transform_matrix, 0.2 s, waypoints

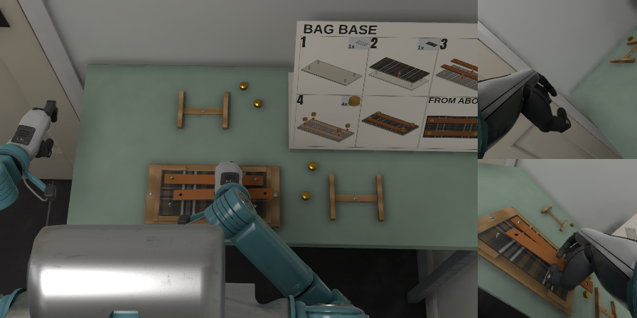R 399 -79 54, 0 0 -100, 100 0 0, 5, tips 18 30 107, 18 62 108, 5 38 69. L 504 274 119, 41 -7 -91, -89 16 -42, 19, tips 17 -23 106, 17 -70 108, 6 -43 74. Base. Camera -52 -124 1310, 39 2 -92, 3 -100 -1
right matrix: -0.003 1.000 -0.002 0.399 1.000 0.003 -0.005 -0.079 -0.005 -0.002 -1.000 0.054; gripper: 0.005; thumb: 0.018 0.030 0.107; index: 0.018 0.062 0.108; middle: 0.005 0.038 0.069
left matrix: -0.170 -0.895 0.413 0.504 -0.985 0.156 -0.067 0.274 -0.004 -0.419 -0.908 0.119; gripper: 0.019; thumb: 0.017 -0.023 0.106; index: 0.017 -0.070 0.108; middle: 0.006 -0.043 0.074
base: 0.000 0.000 0.000

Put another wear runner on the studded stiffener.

right matrix: -0.007 1.000 0.000 0.397 1.000 0.007 0.014 -0.059 0.014 0.000 -1.000 0.046; gripper: 0.000; thumb: 0.018 0.036 0.104; index: 0.020 0.056 0.105; middle: 0.005 0.038 0.068
left matrix: -0.168 -0.895 0.413 0.505 -0.986 0.150 -0.074 0.274 0.005 -0.420 -0.908 0.119; thumb: 0.017 -0.023 0.107; index: 0.017 -0.070 0.107
base: 0.000 -0.001 0.000
